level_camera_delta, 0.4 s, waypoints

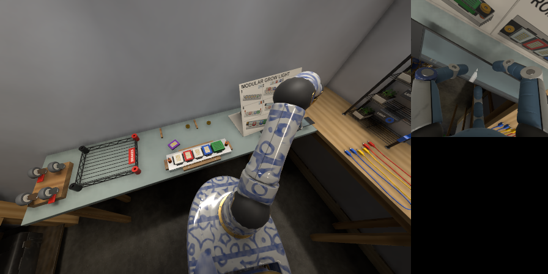R 458 614 507, -1 100 -1, 94 2 34, 53, tips 0 -31 139, 33 15 141, -33 15 141. Base. Camera 673, 0 81 58, 100 0 0

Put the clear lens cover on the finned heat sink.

R450465486500500500486t500500500i490498497m509499497 B500500500
